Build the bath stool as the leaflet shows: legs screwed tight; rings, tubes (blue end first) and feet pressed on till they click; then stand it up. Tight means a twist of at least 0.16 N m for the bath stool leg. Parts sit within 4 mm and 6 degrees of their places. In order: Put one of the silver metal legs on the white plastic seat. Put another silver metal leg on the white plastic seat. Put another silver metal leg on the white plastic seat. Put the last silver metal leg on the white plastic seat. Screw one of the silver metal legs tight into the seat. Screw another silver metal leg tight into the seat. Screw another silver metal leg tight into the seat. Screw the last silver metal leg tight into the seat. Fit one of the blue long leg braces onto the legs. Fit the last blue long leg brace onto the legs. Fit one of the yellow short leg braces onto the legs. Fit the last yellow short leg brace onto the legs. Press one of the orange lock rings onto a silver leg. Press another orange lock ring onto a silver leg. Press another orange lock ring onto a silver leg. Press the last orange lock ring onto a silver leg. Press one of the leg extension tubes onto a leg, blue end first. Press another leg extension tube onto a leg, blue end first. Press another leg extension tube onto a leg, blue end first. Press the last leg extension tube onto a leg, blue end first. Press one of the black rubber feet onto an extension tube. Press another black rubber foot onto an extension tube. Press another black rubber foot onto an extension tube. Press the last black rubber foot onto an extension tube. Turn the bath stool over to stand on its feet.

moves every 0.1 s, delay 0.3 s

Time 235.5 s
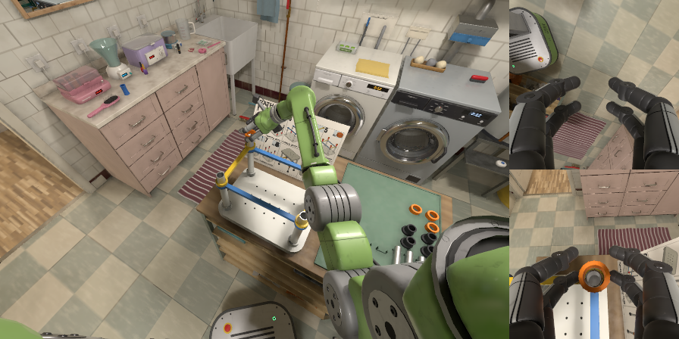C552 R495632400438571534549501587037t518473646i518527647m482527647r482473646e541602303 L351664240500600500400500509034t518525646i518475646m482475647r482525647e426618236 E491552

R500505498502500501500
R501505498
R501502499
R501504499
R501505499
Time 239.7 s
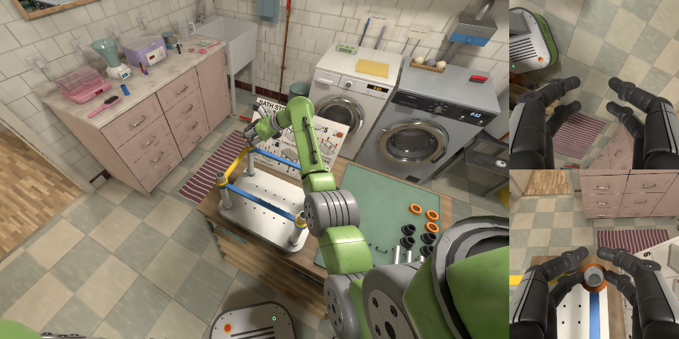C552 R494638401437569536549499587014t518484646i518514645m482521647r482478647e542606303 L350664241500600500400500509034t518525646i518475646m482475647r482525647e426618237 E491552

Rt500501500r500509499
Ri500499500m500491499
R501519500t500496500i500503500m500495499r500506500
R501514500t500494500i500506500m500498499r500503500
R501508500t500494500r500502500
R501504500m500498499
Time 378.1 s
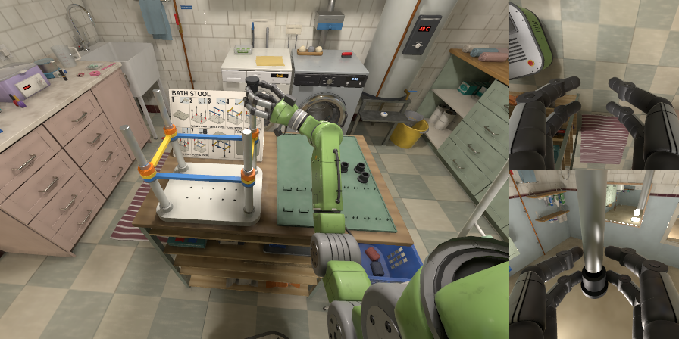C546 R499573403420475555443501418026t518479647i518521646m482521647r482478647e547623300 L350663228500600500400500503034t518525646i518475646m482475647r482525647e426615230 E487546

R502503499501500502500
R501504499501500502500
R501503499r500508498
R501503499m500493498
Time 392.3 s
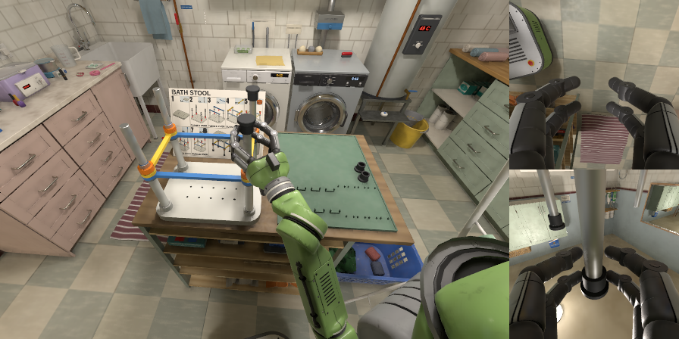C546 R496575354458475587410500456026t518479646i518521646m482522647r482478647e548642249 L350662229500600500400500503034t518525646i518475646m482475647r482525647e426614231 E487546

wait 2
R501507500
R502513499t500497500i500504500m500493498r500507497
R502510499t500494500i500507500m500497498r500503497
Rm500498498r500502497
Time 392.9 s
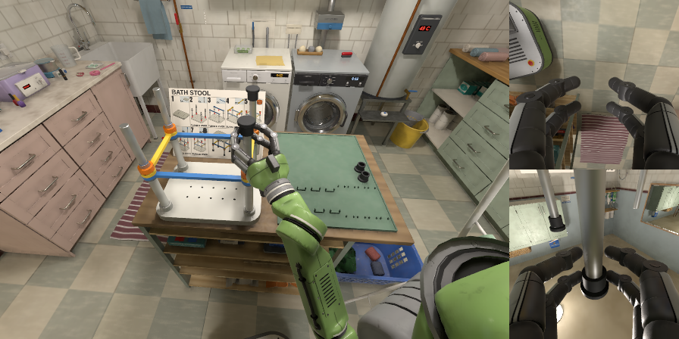C546 R496576353458475587410500456026t518479646i518521646m482522647r482478647e549643248 L350662229500600500400500503034t518525646i518475646m482475647r482525647e426614231 E487546

Rm500499498r500501498
Rm500499499r500501499
Rm500500499r500500499
R502499497m500501500r500499500
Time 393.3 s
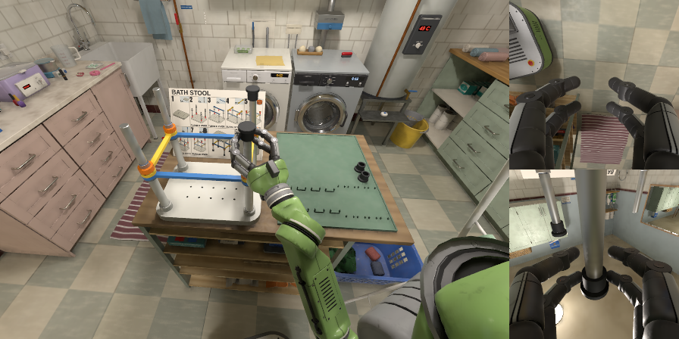C546 R496579354458475587410500456036t518474646i518526646m482523646r482477646e550643245 L350662229500600500400500503034t518525646i518475646m482475647r482525647e426614231 E487546

R507495487m500501500r500499500
R512489478t500502500i500498500m500501501r500498501
R512479479497500499500t500508500i500492500m500502501r500497501e505487490 Le500501500
R508468487493500497500t500512500i500489500r500497501
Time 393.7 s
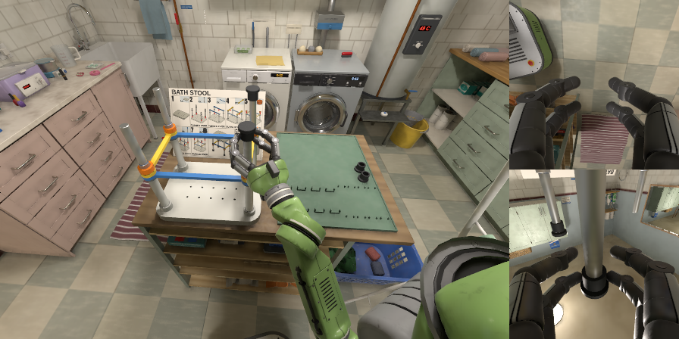C546 R496579353458475587410500456039t518473646i518528646m482524645r482476645e550643245 L350662229500600500400500503034t518525646i518475646m482475647r482525647e426614230 E487546

R503463496490500495500t500507500i500492500r500499501
R500464504490500495500t500507497i500489496m500485496r500514497
R496475513493500497500t500501500i500499500m500499500r500501500
R492491519496500498500t500502501i500498501m500495501r500504501
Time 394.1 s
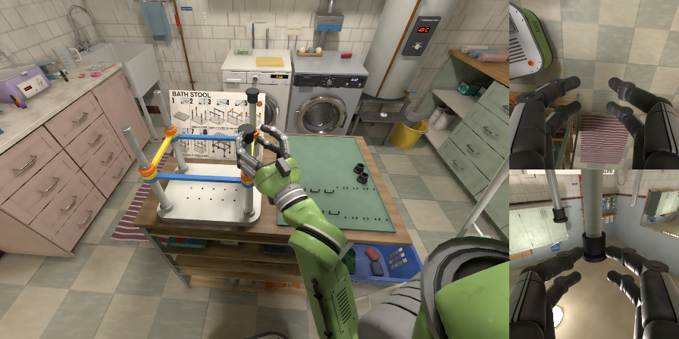C546 R499568346457485589410500456020t518483646i518519646m482525646r482473646e548639249 L350664229500600500400500503034t518525646i518475646m482475647r482525647e426616231 E487546

R494505514t500500502m500499502r500501502
R498514506m500497501r500503501
R501518501m500496500r500505500
R502519500t500504498i500494498m500495498r500506498
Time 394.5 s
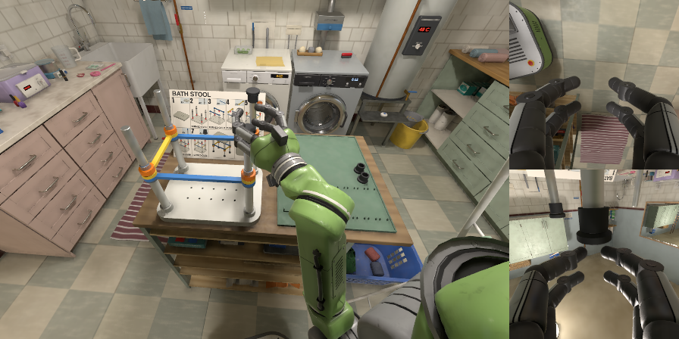C546 R497563351456493590410500456016t518485646i518516646m482520646r482478646e542634260 L350664229500600500400500503034t518525646i518475646m482475647r482525647e426616230 E487546

R501519502t501508497i500487495m500489496r500511496
Rt501507497i500489496m500491497r500508497
Rt502506498i500491497m500496499r500504499
Rt502505498i500494497m500501501r500499501
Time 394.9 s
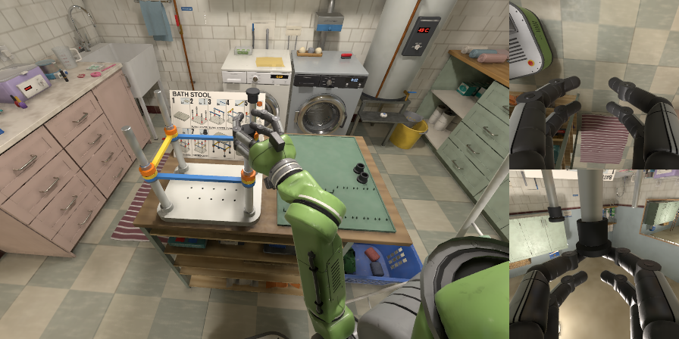C546 R497566352456489589410499456015t517485647i518515647m482515646r482484646e544636258 L350664229500600500400500502034t518525646i518475646m482475647r482525647e426616231 E487546

R502516503t502503499i500496498m500504502r500496502
R501504503m500505502r500496502
R501490504t501502499i500497498r500496501
R502478504498502496500t501498499i500502499m500506501r500494501
R504469505499504494500t501490500i500511501m500512501r500489501
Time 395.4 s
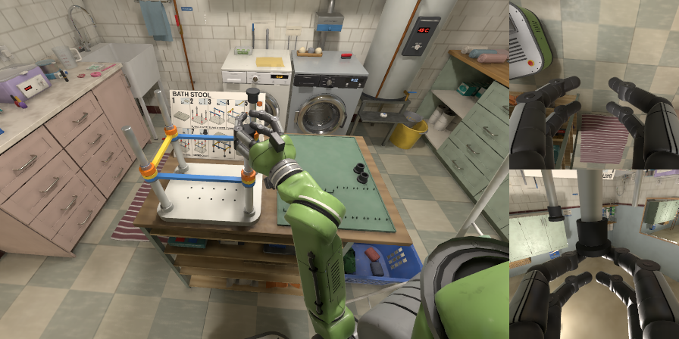C546 R497565352456490589410499456014t517485647i518515647m482511645r482488645e543635259 L350664229500600500400500503034t518525646i518475646m482475647r482525647e426616231 E487546

R507473512497509486500t501485501i500516501m500515501r500486501
R511480520495514478500t500488501i500514501m500513501
R518490530493518470500t500493500m500508500r500493500
R525501538491519466500
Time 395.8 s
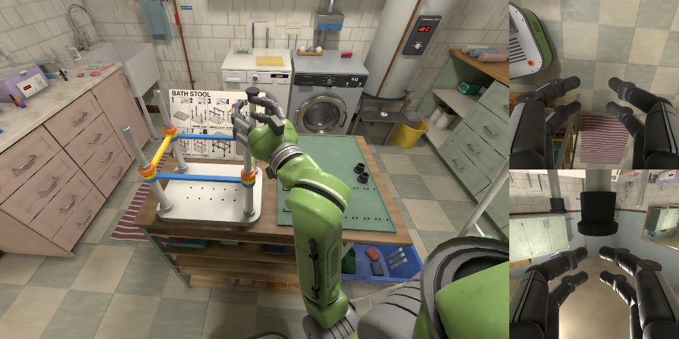C546 R497558353459495591409503459017t518483646i518516646m482517646r482482646e539630266 L350664228500600500400500503034t518525646i518475646m482475647r482525647e426616230 E487546

R532515538490518465500
R537526535489516466500
R540534529487513468500
R542538523487511471500
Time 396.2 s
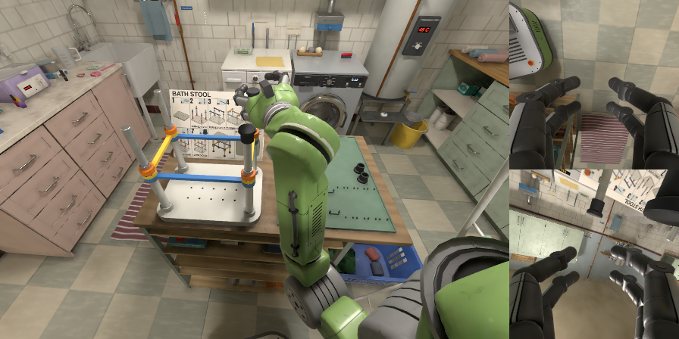C546 R506555369488519597412544481042t519471647i518529647m482529647r482471647e529613283 L350664229500600500400500503034t518525646i518475646m482475647r482525647e426616231 E487546

R543540518486510472500
R543541515485509473500
R544540513485508474500
R545540512484507475500
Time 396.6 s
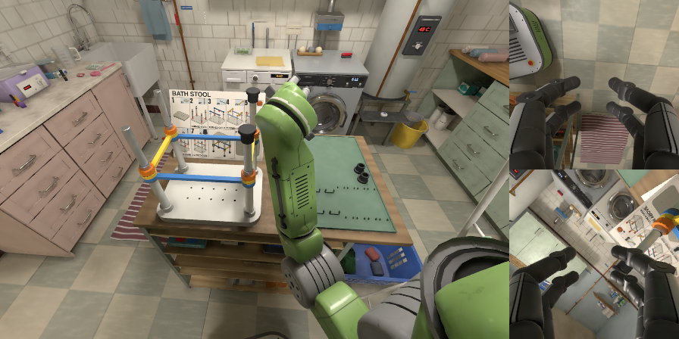C546 R522568379515534593434574484043t519471646i518529647m482530647r482471647e529612286 L350664228500600500400500503034t518525646i518475646m482475647r482525647e426616230 E487546

R546539510483507476500
R545537509483506478500e508511506
R538532507485504481500
R532527505487503484500
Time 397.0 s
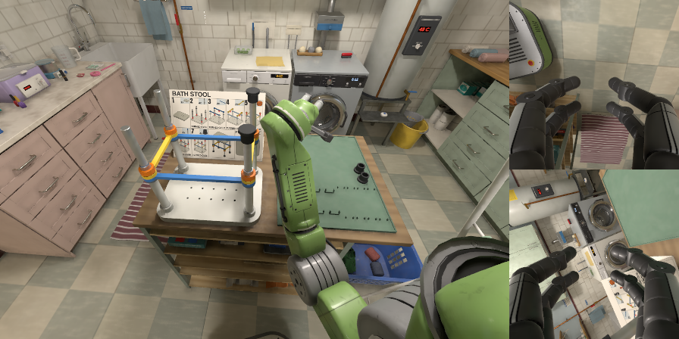C546 R541585385541543580464589471043t519471646i518529647m482530647r482471647e533616288 L350664228500600500400500503034t518525646i518475646m482475647r482525647e426616230 E487546

R533527505486504484500
R538531505483504482500
R542533507480504480500
R546537507478504479500
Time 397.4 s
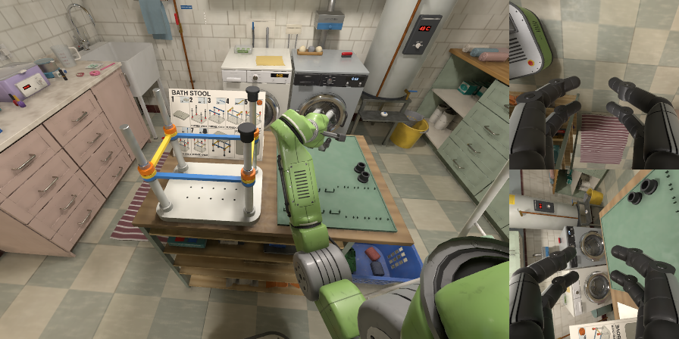C546 R560599389561546565489586450043t519471646i518529647m482530647r482471647e537619290 L350663228500600500400500503034t518525646i518475646m482475647r482525647e426616230 E487546

R548538507476503479500
R548538507475503480500
R547537507474503481500
R546537507473503481500
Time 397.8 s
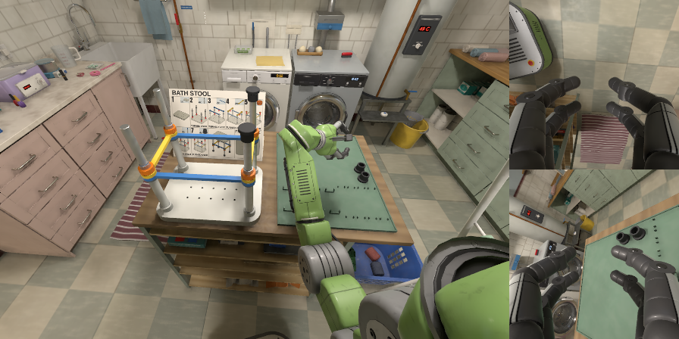C546 R576612391576543549507570428043t519471646i518529647m482530647r482471647e539621293 L350663228500600500400500503034t518525646i518475646m482475647r482525647e426616230 E487546

R543534507475502483500
R537529506478501486500
R529522504482501489500
R520516502487501493500
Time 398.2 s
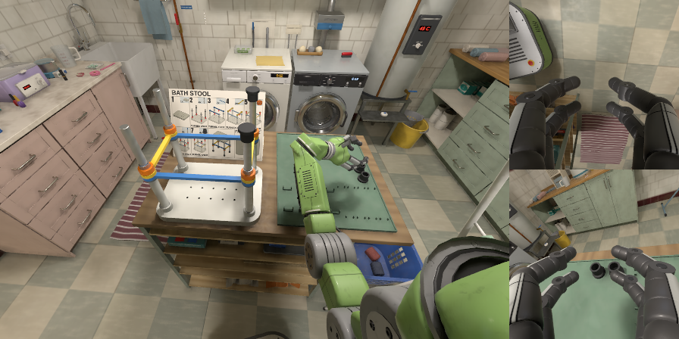C546 R597628394589534529518532407043t519471646i518529647m482530647r482471647e544621300 L350663228500600500400500503034t518525646i518475646m482475647r482525647e426616230 E487546

R510508501494500496500
hold
R501500499
hold
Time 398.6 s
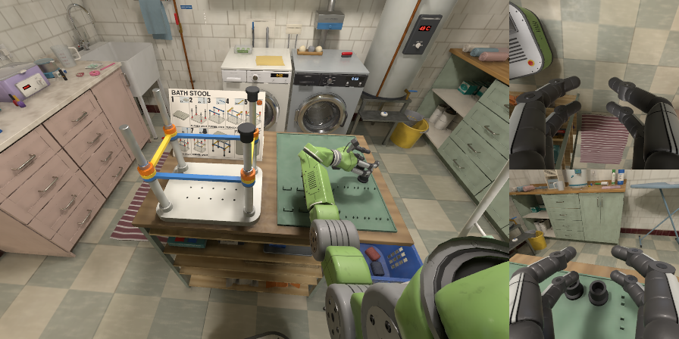C546 R610638396595525518518502402043t519471646i518529647m482530647r482471647e547619307 L350663228500600500400500503034t518525646i518475646m482475647r482525647e426616230 E487546

hold
hold
R500500499
R499500499
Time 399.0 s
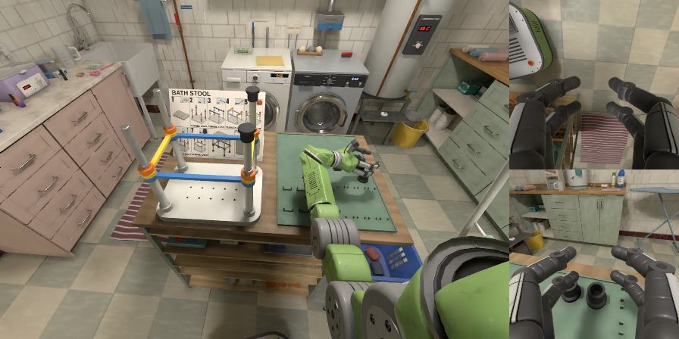C546 R611639396595524518518500402043t519471646i518529647m482530647r482471647e548619308 L350663228500600500400500503034t518525646i518475646m482475647r482525647e426616230 E487546

hold
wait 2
R504512500499500500500
R506524500
R507527500
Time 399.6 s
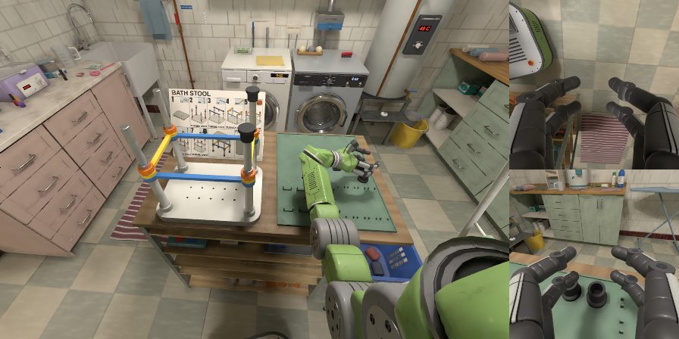C546 R610639396595524518519500402043t519471646i518529647m482530647r482471647e547620308 L350663228500600500400500503034t518525646i518475646m482475647r482525647e426616230 E487546

R506525500
R505522500
R504518500
R503510499
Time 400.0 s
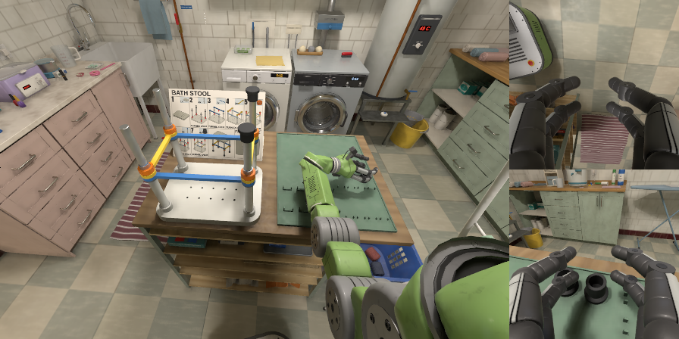C546 R613649396595524518518499402043t519471646i518529647m482530647r482471647e548620309 L350663228500600500400500503034t518525646i518475646m482475647r482525647e426616230 E487546

hold
hold
Rt500502500i500497500m500497500r500503500
Rt500505500i500495500m500495500r500505500
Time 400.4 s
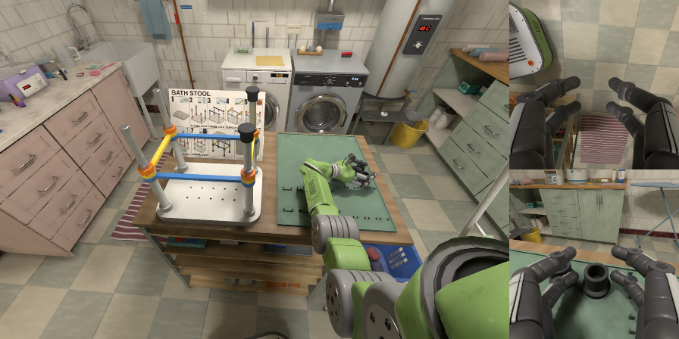C546 R614655396595524518518499402043t519471646i518529647m482530647r482471647e549621311 L350663228500600500400500503034t518525646i518475646m482475647r482525647e426616230 E487546

Ri500495500
Rt500505500i500495500m500495500r500505500
Rt500504500i500495500m500495500r500504500
Rt500507498i500489497m500490497r500510497
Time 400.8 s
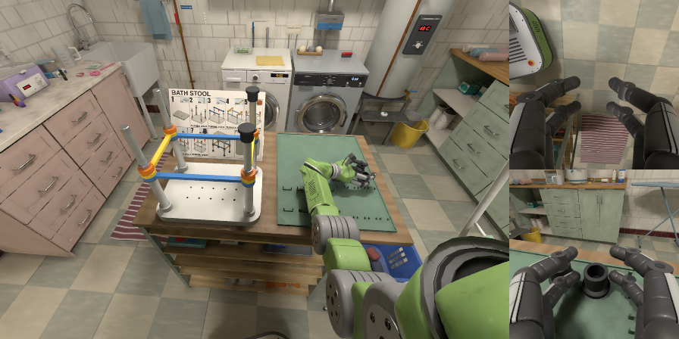C546 R614655396595524518518500402037t519474646i518526647m482527647r482474647e549621311 L350663228500600500400500503034t518525646i518475646m482475647r482525647e426616230 E487546

Rt500515495i500477492m500478492r500522492
Rt500519493i500473488m500472488r500529488
Rt500511496i500485493m500477491r500523491
Rt500489504i500516506m500500501r500499501
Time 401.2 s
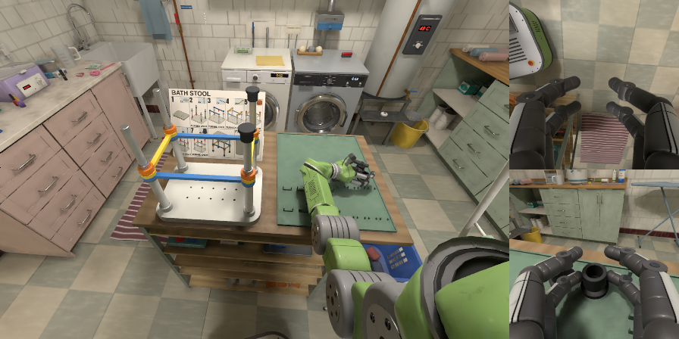C546 R614655396595524518518500402022t519480645i518518645m482522646r482478646e549621311 L350663228500600500400500503034t518525646i518475646m482475647r482525647e426616230 E487546

Ri500518507
Rt500489504r500498501
Rm500500501r500499501
R500497499
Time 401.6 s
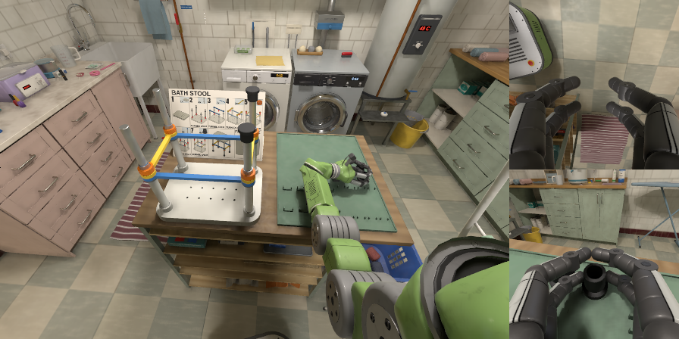C546 R614655396595524518518500402014t519483645i518514645m482522646r482479646e549621311 L350663228500600500400500503034t518525646i518475646m482475647r482525647e426616230 E487546

R500483499m500499500r500501500
R499467500501499501500
R492456501505498505500m500498499
R484450503508496509500r500502499
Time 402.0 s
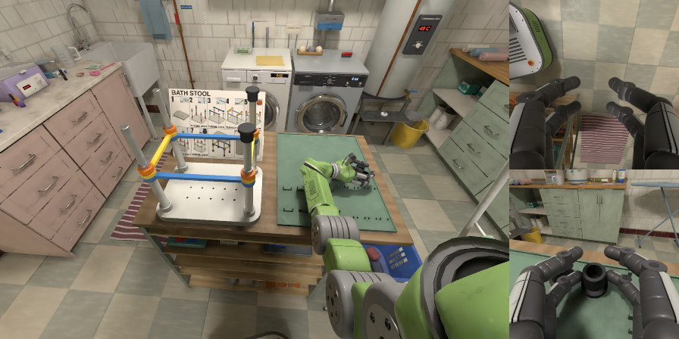C546 R614654396595525518519499402025t519479646i518521646m482522648r482477647e549621310 L350663228500600500400500503034t518525646i518475646m482475647r482525647e426616230 E487546

R475448506512494513500
R467448508515493516500m500497499r500503499
R461452510515493517500
R458455511514494517500r500503499
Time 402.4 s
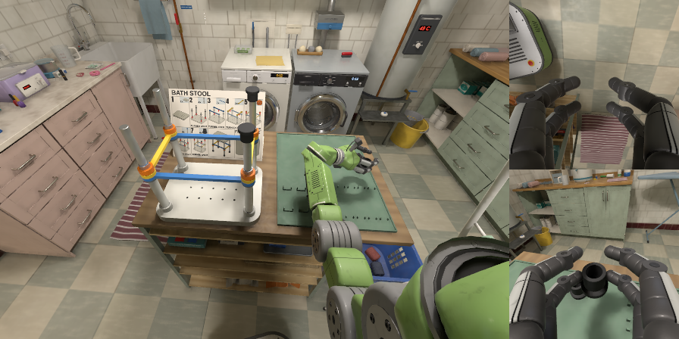C546 R609635398591532525523510403026t519479647i518521647m482522647r482477647e548619306 L350663228500600500400500503034t518525646i518475646m482475647r482525647e426616230 E487546

R456457512513494517500r500504499
R454458512512493517500m500497499
R453460512512493517500
R453461511511494518500m500496499r500504499
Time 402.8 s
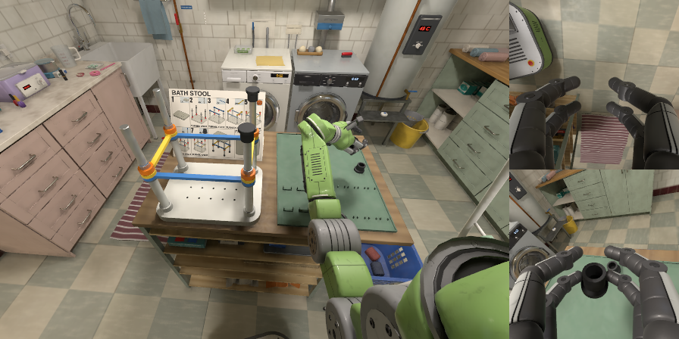C546 R588612404576547545527540413026t519479647i518521647m482522647r482478647e543612304 L350663228500600500400500503034t518525646i518475646m482475647r482525647e426616230 E487546

R452462511510494518500
R451462511510494518500
R451463510510494518500r500505499
R451463509509493518500
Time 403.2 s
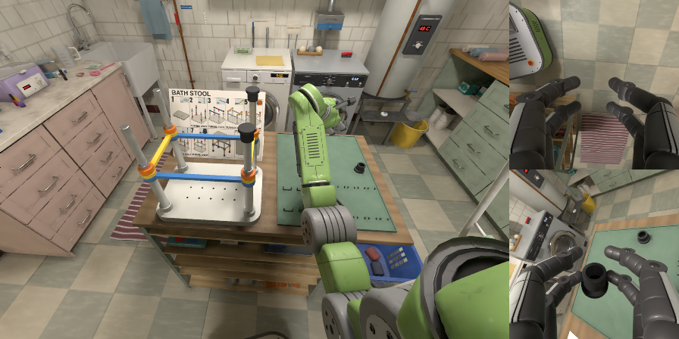C546 R567596410558555560522561424026t519479647i518521647m482522647r482478647e539603307 L350663228500600500400500503034t518525646i518475646m482475647r482525647e426616230 E487546

R451463508509493518500m500495499
R451464507508494519500
R450466506508493519500
R449466505508493519500
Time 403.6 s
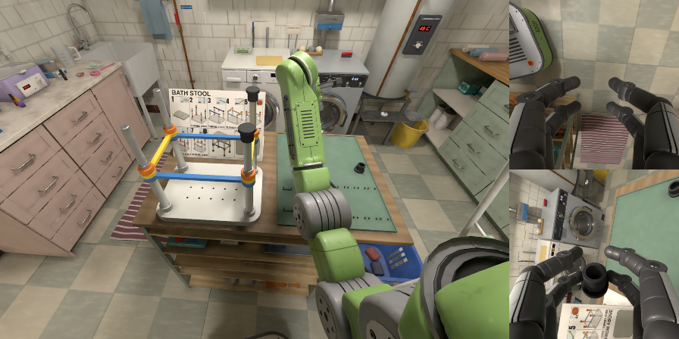C546 R547582414539558571512574433026t519479647i518521647m482522647r482478647e535595310 L350663228500600500400500503034t518525646i518475646m482475647r482525647e426616230 E487546

R448467502507493520500
R448469499506492521500m500494498
R447473495506492522500r500505498
R445476490506491523500
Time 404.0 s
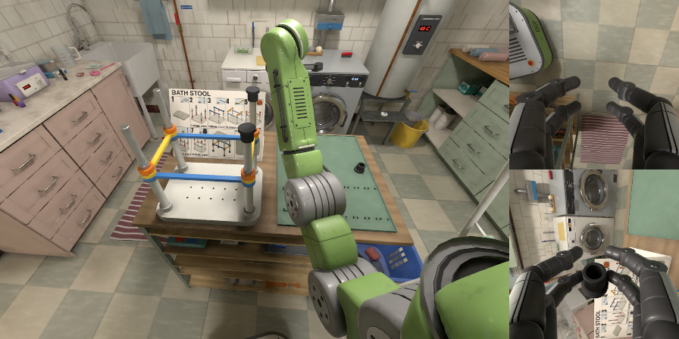C546 R524567417515557581496582443026t519479647i518521647m482522647r482478647e530585312 L350663228500600500400500503034t518525646i518475646m482475647r482525647e426616230 E487546

R445482484505491524500
R446487479504491524500
R447490474503490524500
R448493471502489525500r500506499
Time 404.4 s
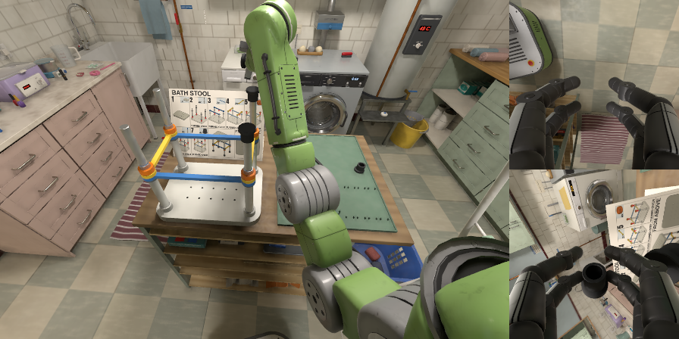C546 R499555414487550586475582448026t519479647i518521647m482522647r482478646e525580312 L350663228500600500400500503034t518525646i518475646m482475647r482525647e426616230 E487546

R449496468501489525500
R450497466500489525500m500494499
R451498464499488525500
R451500463498487525500
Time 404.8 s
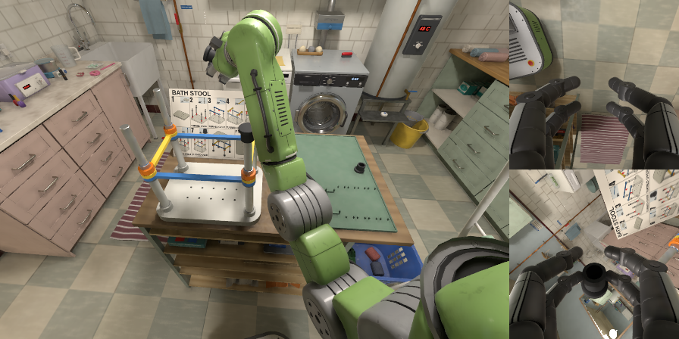C546 R474551403459537584455571446026t519479647i518521647m482521647r482478646e521585306 L350663228500600500400500503034t518525646i518475646m482475647r482525647e426616230 E487546

R453502461497487526500
R455504460497486526500
R459507462496486524500
R464509466495486522500
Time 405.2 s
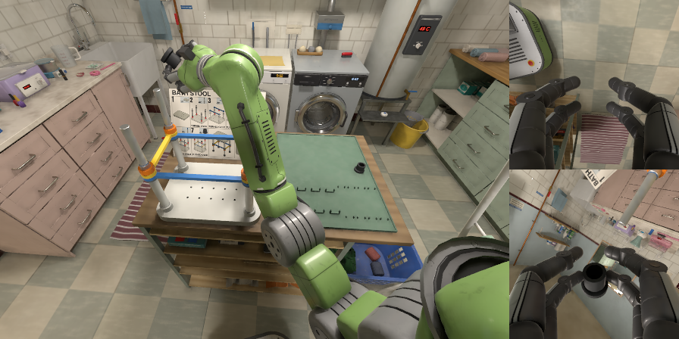C546 R448549385432515572441547434026t519479647i518521647m482522647r482479647e518598297 L350663228500600500400500503034t518525646i518475646m482475647r482525647e426616230 E487546

R470511470495487520500m500493498
R475514473495487518500
R477521473495486519500r500506498
R478527475494485519500
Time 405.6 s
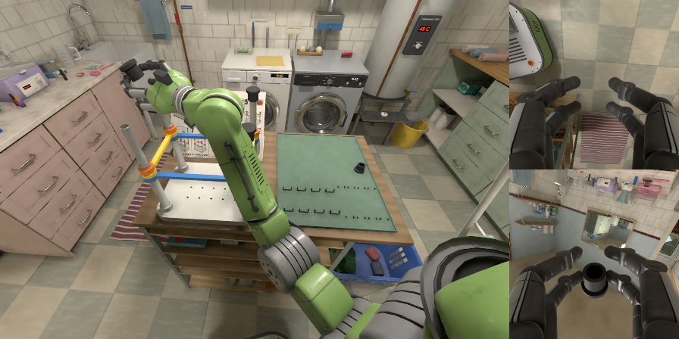C546 R431552369418495557444523420026t519479647i518521647m482521647r482479647e517609290 L350663228500600500400500503034t518525646i518475646m482475647r482525647e426616230 E487546

R486531483495489514500
R494532491497494508500
R499529496
R501522499
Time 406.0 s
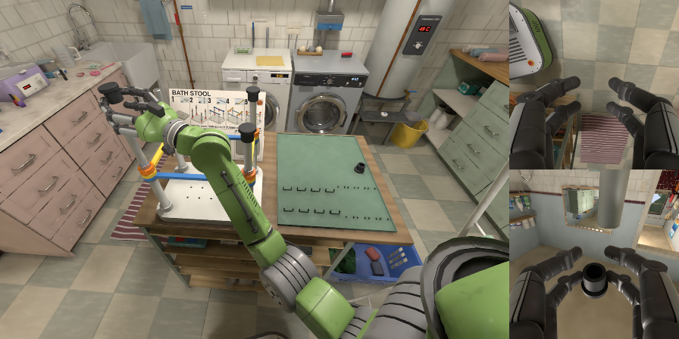C546 R422561360412479542456504410026t519479647i518521647m482521647r482479647e518617286 L350663229500600500400500503034t518525646i518475646m482475647r482525647e426616230 E487546

R502513499
Rm500493497
hold
Rr500507498
